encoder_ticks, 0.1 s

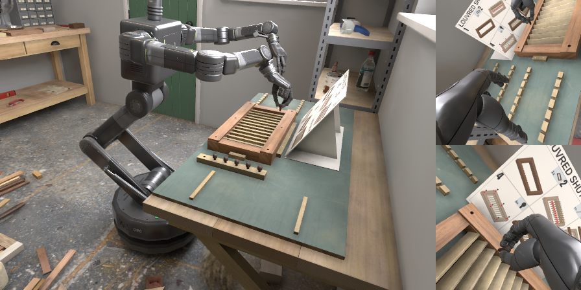R joints 91 13 -88 78 -133 79 -115, 617 -15 901, 5 -14 -99, 100 3 4, 7, tips 16 35 124, 24 54 125, 6 60 125, -10 43 56, -22 42 51. L joints 82 62 -64 83 101 -72 -31, 547 340 963, 0 0 -100, -66 75 0, 96, tips 15 12 123, 24 -106 124, 6 -106 125, -10 -40 66, -22 -39 60. Torso joints 241. Base. Camera 642 -1271 1333, -20 86 -47, 97 26 5
3082,2193,1043,2941,534,2950,740,7,16,35,124,24,54,125,6,60,125,-10,43,56,-22,42,51,2985,2752,1322,2993,3194,1230,1700,96,15,12,123,24,-106,124,6,-106,125,-10,-40,66,-22,-39,60,241,0,0,2048

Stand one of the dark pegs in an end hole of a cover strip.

3084,2100,1042,2797,548,2857,637,0,16,42,122,23,51,124,6,55,123,-10,43,56,-22,42,51,2985,2752,1322,2993,3194,1230,1700,96,16,12,123,24,-106,125,6,-107,126,-10,-40,66,-21,-39,60,241,0,0,2048
